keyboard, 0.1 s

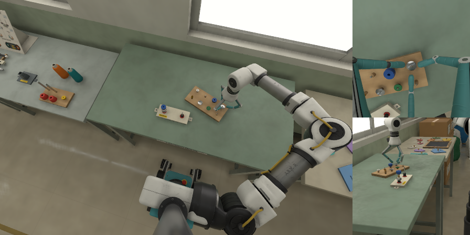R 272 888 409, 0 100 0, 13 0 -99, 35, tips 0 -24 167, 21 12 167, -21 12 167. Camera 1804, 0 93 36, 100 0 0

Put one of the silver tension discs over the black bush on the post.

> f3 x1
